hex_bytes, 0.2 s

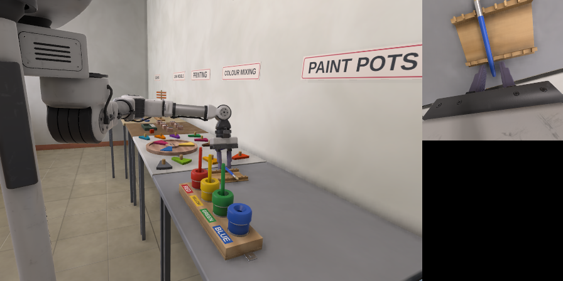R 72 327 917, 8 97 -25, -95 0 -31, 30. Base. Camera 1130, 1 23 97, 100 -5 0

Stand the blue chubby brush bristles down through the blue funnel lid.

800800800800800800E50800800800
